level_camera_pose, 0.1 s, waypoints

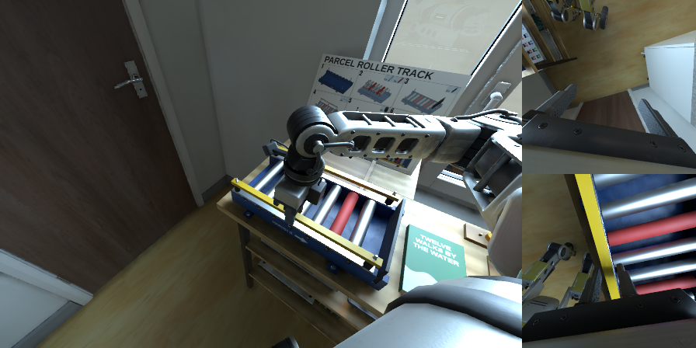R 74 362 254, 0 100 0, 59 0 81, 28. L -428 107 84, 0 100 0, -92 0 -39, 110. Base. Head -23 44. Camera 447, 0 69 72, 100 0 0
R519591313500600500559500581028 L393527271500600500408500461110 B500500500 E500500

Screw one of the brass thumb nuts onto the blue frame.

R519589313500600500559500581028 E504500
